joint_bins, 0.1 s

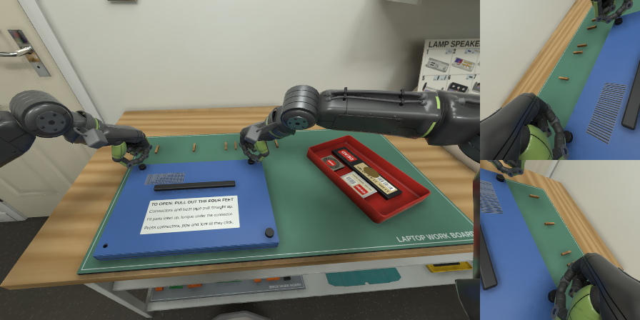R joints 105 43 -102 110 77 -55 42, 501 -94 829, -1 1 -100, 85 53 0, 0, tips 18 40 105, 20 51 106, 6 43 72, -10 41 63, -21 39 58. L joints 85 58 -75 104 85 -65 8, 513 211 837, 0 0 -100, -79 62 0, 0, tips 17 -41 106, 19 -51 107, 7 -44 72, -10 -41 64, -21 -39 58. Torso joints 228. Base. Head -7 43. Camera 105 -10 1203, 72 -9 -68, -12 -99 0

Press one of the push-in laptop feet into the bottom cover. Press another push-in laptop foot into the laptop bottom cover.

128 128 128 128 128 128 128 0 128 128 128 128 127 127 128 128 126 128 128 126 128 128 127 128 128 128 128 128 128 128 0 128 128 128 128 128 128 128 128 127 128 128 127 128 128 128 128 128 128 128 128 128
